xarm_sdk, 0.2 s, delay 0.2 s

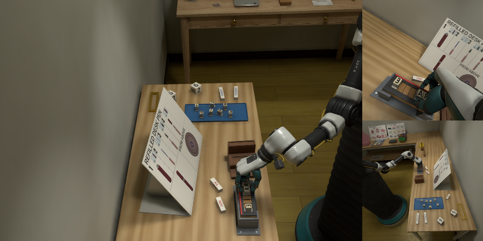R 631 -173 95, 12 12 -98, 76 -65 2, 15, tips 15 25 124, 16 67 126, 6 44 65, -10 42 58, -22 41 52. Base. Camera 1350 467 1237, -44 -62 -65, -79 62 -5
arm.set_servo_cartesian([631.4, -173.4, 94.6, 179.0, -9.9, 49.4])
arm.set_gripper_position(137)
arm.move_thumb(15.3, 25.0, 124.3)
arm.move_index(15.7, 67.0, 125.9)
arm.move_middle(6.4, 43.9, 65.3)
arm.move_ring(-9.7, 42.0, 58.2)
arm.move_little(-22.0, 40.8, 52.2)
base.move(0.0, 0.0, 0.0)

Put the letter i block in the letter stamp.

arm.set_servo_cartesian([632.2, -183.4, 119.2, 179.5, -10.2, 46.8])
arm.set_gripper_position(118)
arm.move_thumb(15.3, 26.5, 124.3)
arm.move_index(14.7, 66.5, 125.6)
arm.move_middle(6.4, 43.4, 72.8)
arm.move_ring(-9.7, 39.6, 64.2)
arm.move_little(-21.0, 39.7, 57.2)
base.move(0.1, 0.1, 0.0)
